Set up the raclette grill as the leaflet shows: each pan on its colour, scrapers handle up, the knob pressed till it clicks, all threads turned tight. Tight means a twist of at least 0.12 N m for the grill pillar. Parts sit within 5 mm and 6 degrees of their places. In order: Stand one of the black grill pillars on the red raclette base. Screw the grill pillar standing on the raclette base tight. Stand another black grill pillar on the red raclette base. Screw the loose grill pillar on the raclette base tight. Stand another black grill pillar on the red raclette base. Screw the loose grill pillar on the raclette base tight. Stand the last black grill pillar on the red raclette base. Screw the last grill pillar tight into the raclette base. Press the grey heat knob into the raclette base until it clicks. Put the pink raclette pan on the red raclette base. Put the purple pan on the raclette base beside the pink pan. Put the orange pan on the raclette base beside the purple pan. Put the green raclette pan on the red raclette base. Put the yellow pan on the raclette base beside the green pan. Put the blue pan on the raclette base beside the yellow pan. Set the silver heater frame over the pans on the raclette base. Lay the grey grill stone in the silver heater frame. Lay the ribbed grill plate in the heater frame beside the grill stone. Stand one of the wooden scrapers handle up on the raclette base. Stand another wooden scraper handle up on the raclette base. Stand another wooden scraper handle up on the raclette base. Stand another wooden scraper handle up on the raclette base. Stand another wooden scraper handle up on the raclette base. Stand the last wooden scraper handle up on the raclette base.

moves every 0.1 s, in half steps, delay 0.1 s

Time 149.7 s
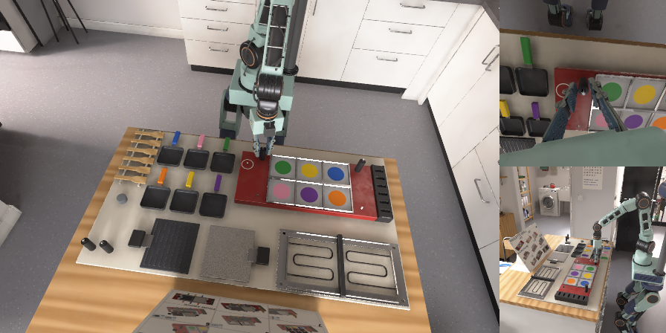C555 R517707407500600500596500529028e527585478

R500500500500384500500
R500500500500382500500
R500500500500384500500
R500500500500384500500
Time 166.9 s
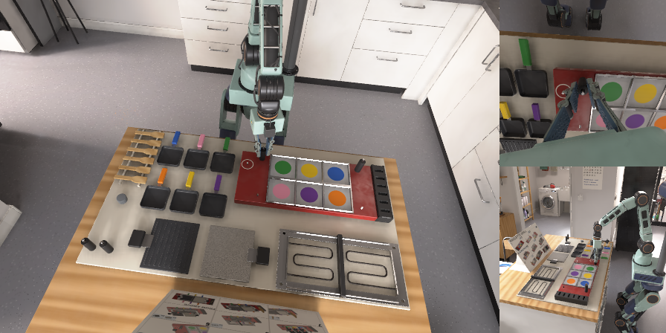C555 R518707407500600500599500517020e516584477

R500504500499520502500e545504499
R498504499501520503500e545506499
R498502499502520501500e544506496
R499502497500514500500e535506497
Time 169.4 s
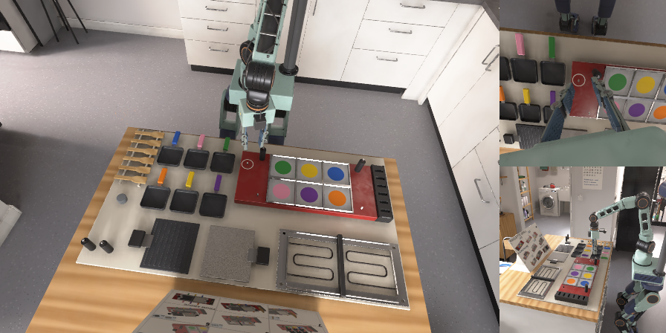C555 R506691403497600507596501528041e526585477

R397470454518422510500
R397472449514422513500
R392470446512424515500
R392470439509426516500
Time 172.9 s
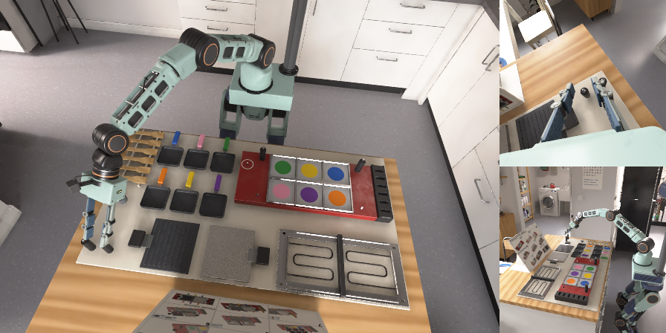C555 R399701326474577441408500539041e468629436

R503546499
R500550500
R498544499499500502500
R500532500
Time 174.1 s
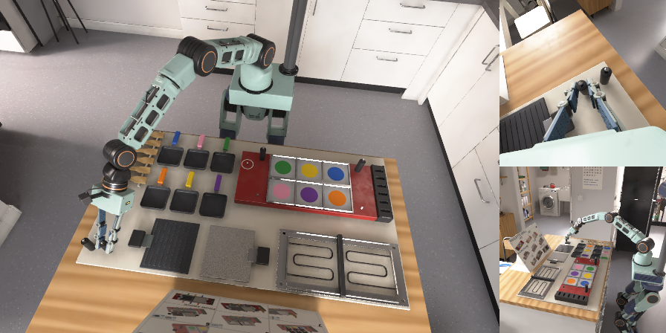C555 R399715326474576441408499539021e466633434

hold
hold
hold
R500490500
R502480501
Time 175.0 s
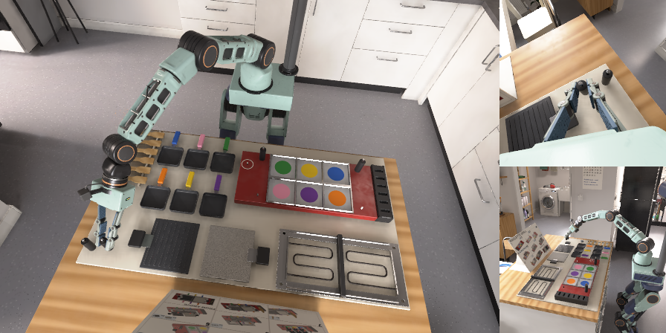C555 R402709326475576440407499537020e468629436

R598468515501476498500
R614476518503474499500
R622480519503472499500
R625480518501470498500
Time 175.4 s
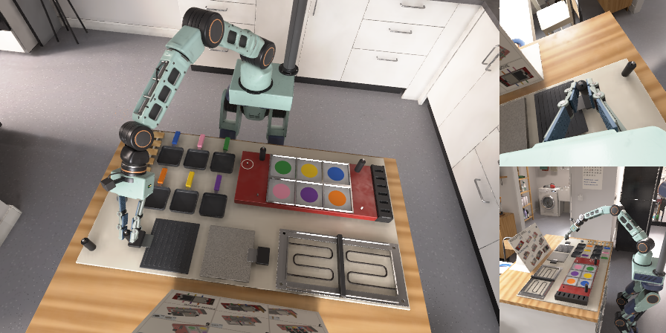C555 R419703329484576437403499524020e473615444

R622482519501470498500
R622484519501470498500
R623486517501472498500
R625486518501472498500
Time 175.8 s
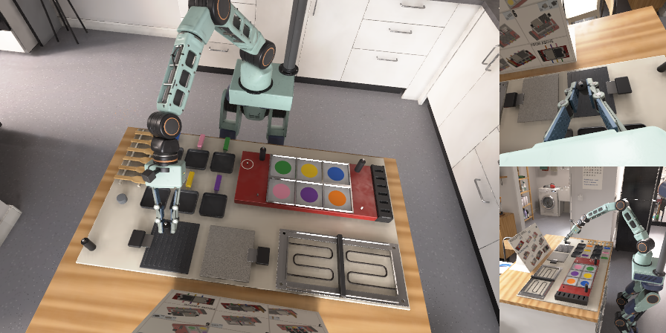C555 R447698333497576435400499503020e477605453

R624486520503470499500e525476519
R624488520502470501500e524478515
R627492519501470498500e521482514
R624494520501470498500e518486510
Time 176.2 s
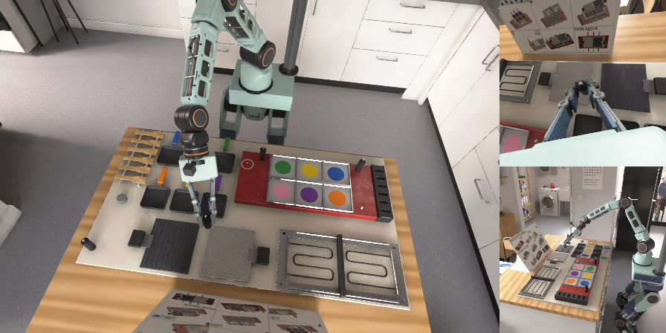C555 R477695338513577437402499479020e482599457

R622494519501470498500
R624494520500472500500
R624496520500472500500
R624498520501472498500
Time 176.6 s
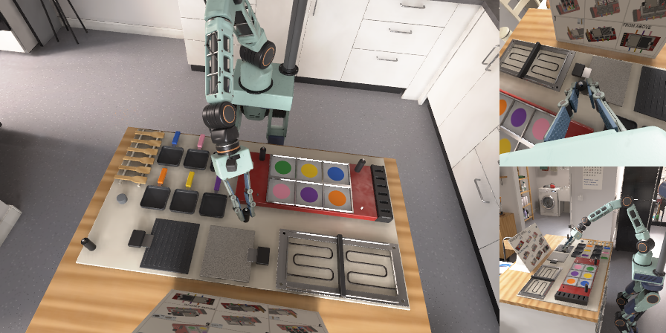C555 R505694342526577441409499458020e487596459

R622500519501470498500
R624502520500470500500
R622502519500472500500
R622504521501472498500
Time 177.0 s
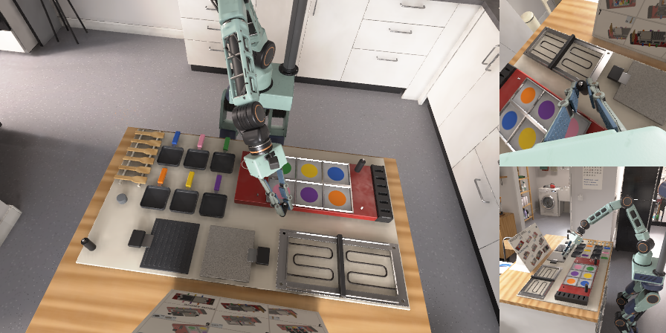C555 R532694346539577449421499439020e491596457

R622504521501472498500
R622506519500472500500
R622508519500472500500
R622510519501472498500
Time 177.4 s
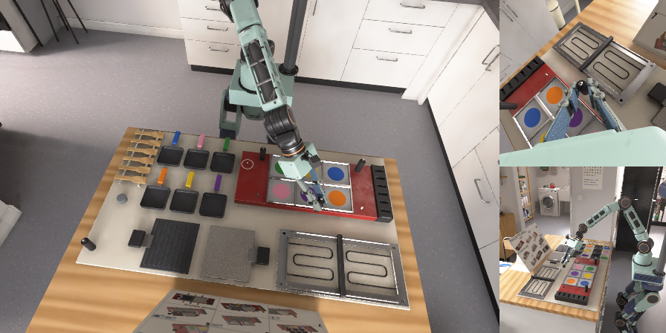C555 R559695351549577459435500424020e497598451

R622512521501472498500
R612514520498474499500
R596514516498478499500
R574512513501482498500
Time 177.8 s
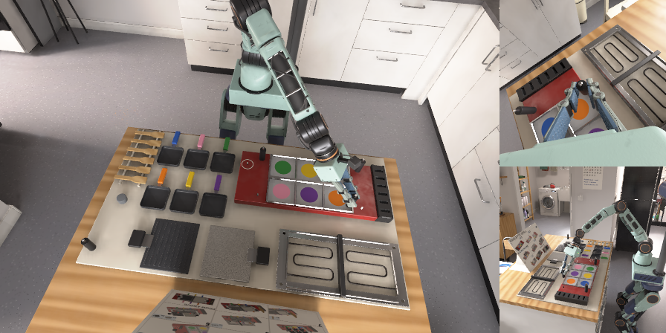C555 R586698355556577470453500412020e505604442

R544508507501490498500
R520506503498496499500
R508502503
hold
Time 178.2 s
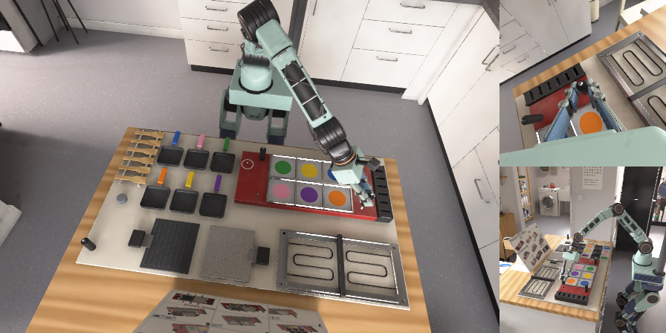C555 R597700357559577475461500408020e509607438

hold
R498500499
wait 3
R500508500
R502514501
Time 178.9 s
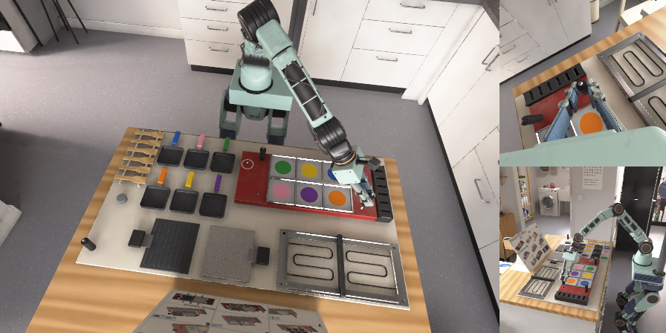C555 R597700357559577475461500408020e509607438

R502522501499500497500
R502526501
R500524500
R499520502
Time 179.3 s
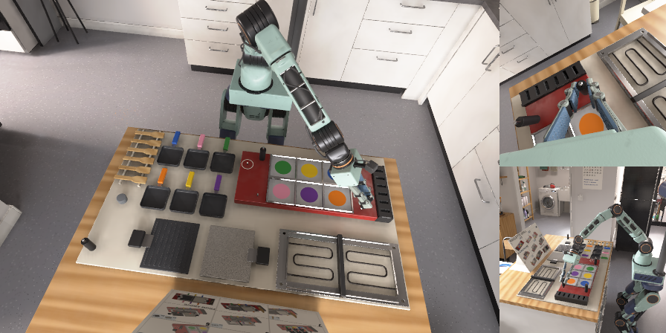C555 R597705357560576474461499408020e508609436

R500514500
R500510500
hold
hold
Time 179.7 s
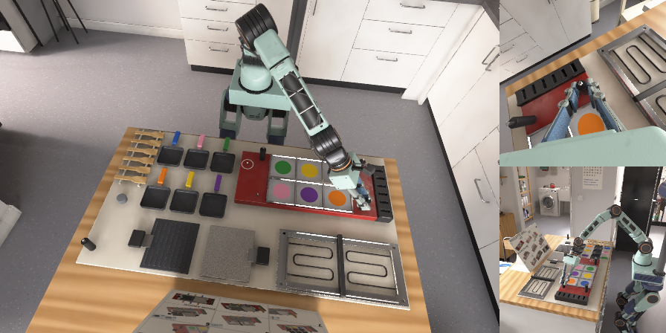C555 R597707357560576474461500408020e508611434

R500504500500498500510
R500504500500498500508
hold
hold
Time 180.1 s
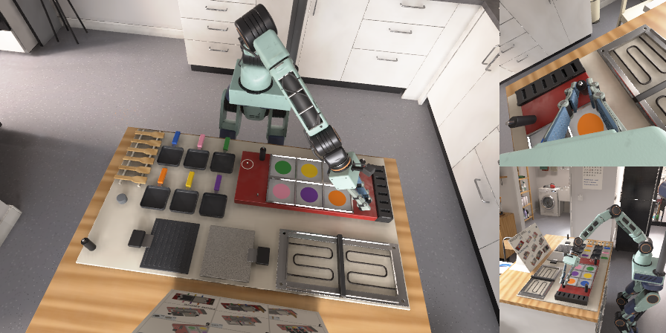C555 R597707357560576475461500408020e508611434

hold
hold
hold
hold
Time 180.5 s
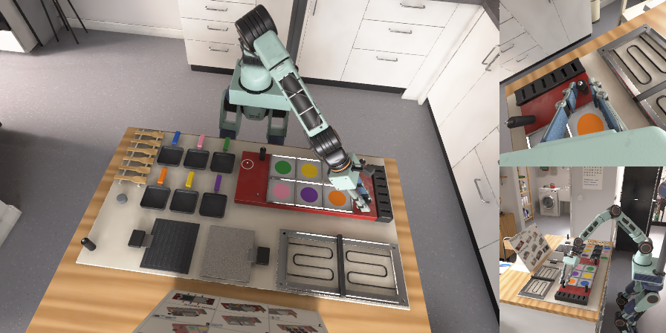C555 R597708357560576475461500408028e508611434

R502502501502500507500
R502500501509500518500
R504496499514500532500
R505496498520500547500
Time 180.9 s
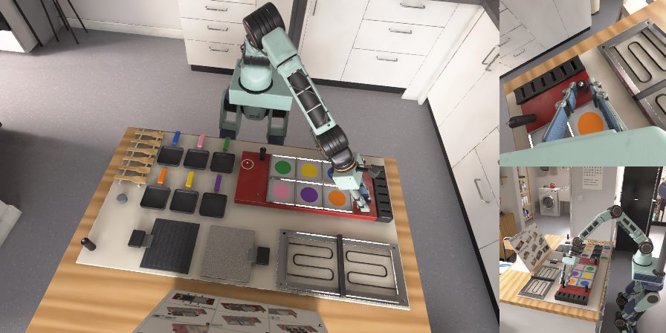C555 R598708357553582478462500408028e513610435

R505494498523500557500
R505496498523500557500
R503496497520500551500
R501498498515500541500
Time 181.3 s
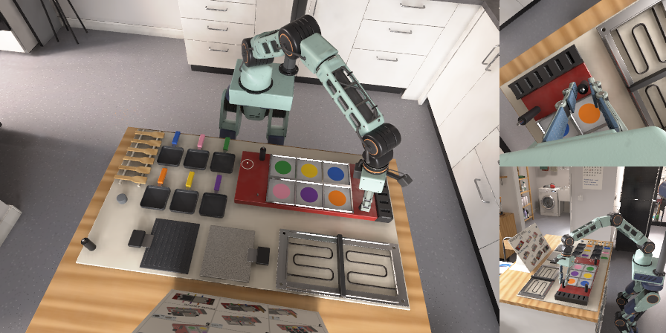C555 R599707356517598494462501407028e538616434

R500498500509486529500
R500500500504454514500
R498502499501426504500
R498500499500406500500
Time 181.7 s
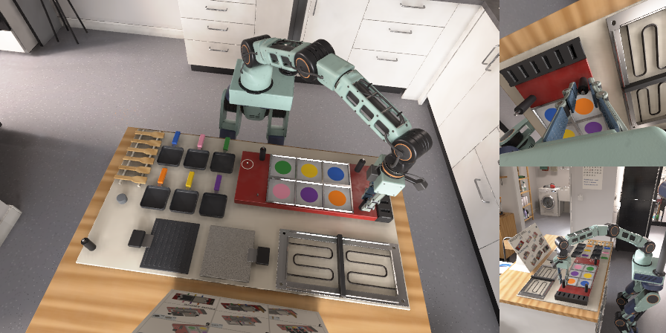C555 R599706356499600500485500401028e550630429

R500500500499398497500
R500500500499396497500
R500500500500396500500
R500500500500394500500
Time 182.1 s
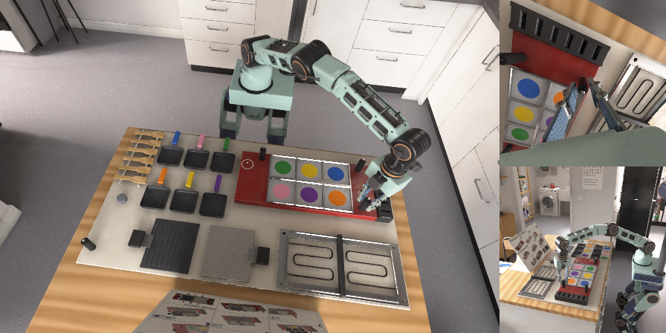C555 R599706356500600500557500418028e548631428

R502502501500398500500
R500500500498410499500
R500500500500434500500
R500498500500468500500
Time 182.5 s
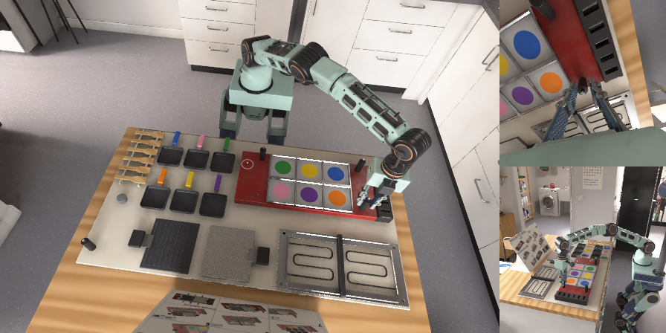C555 R599706356500600500597500476028e546632427

hold
hold
hold
hold
R500502500
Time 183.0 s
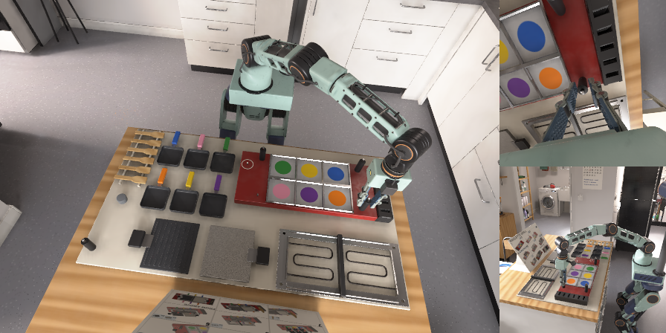C555 R599706356499600500599501484028e546632426

R500502500500500500484
hold
hold
R500500500
hold
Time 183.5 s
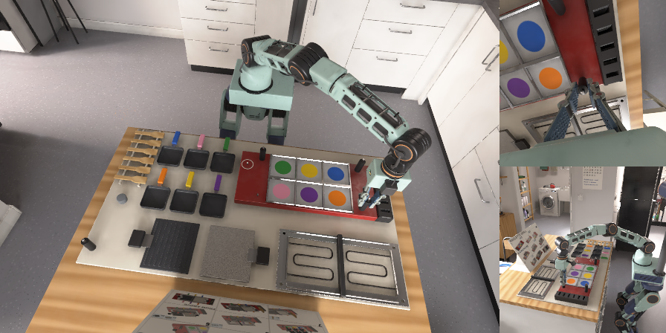C555 R599706356499600500599501484021e546632426

hold
R500500500500506500500
R500500500500536500500
R500500500500568500500
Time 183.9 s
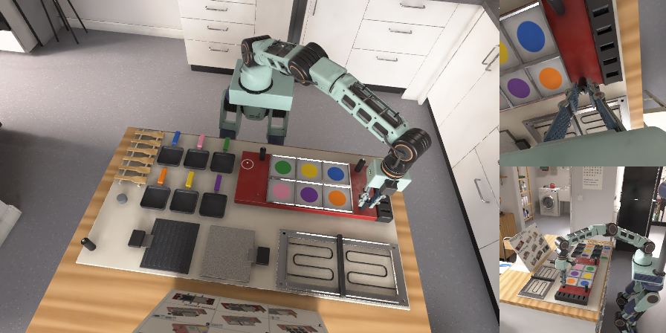C555 R599706356499600500598500482020e546632426

R500500500500592500500
R500500500500606500500
R500500500502610501500
R500500500502610501500
